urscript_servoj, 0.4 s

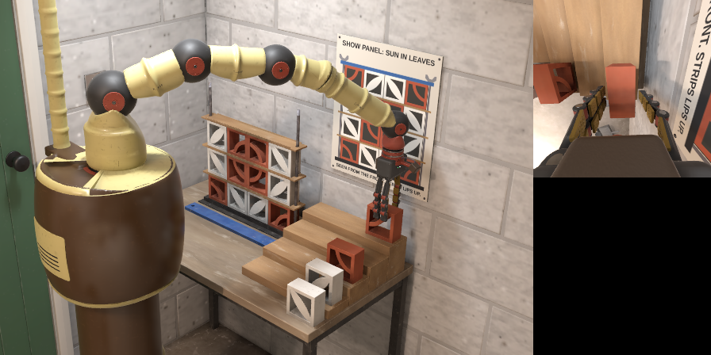R joints 28 69 16 39 0 55 -124, 747 -374 215, 0 0 -100, 99 11 0, 68. Torso joints 410. Base. Camera -917 -1638 1255, 61 67 -41, 74 -67 1
servoj([0.4834, 1.2063, 0.2862, 0.6766, 0.0031, 0.9635, -2.1696])
rq_move(123)
set_torso([0.410])
set_base([0.000, 0.000, 0.0000])

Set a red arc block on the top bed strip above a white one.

servoj([0.4834, 1.2110, 0.2833, 0.6726, 0.0038, 0.9685, -2.1699])
rq_move(181)
